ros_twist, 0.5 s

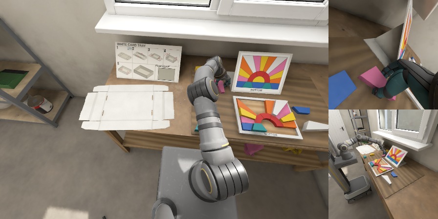R 617 -136 25, 0 0 -100, 17 -99 0, 35, tips 13 15 105, 18 63 106, 4 61 106. Base. Camera 7 165 691, 51 5 -86, 10 -100 0

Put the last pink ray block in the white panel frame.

twist: {linear: {x: 0.000, y: -0.001, z: 0.011}, angular: {x: 0.00, y: 0.00, z: 0.00}}
gripper: {position: 0.018}
thumb: {thumb_x: 0.002, thumb_y: 0.021, thumb_z: -0.004}
index: {index_x: -0.001, index_y: -0.014, index_z: -0.004}
middle: {middle_x: 0.000, middle_y: -0.006, middle_z: -0.002}
cmd_vel: {linear: {x: 0.000, y: 0.000}, angular: {z: 0.000}}
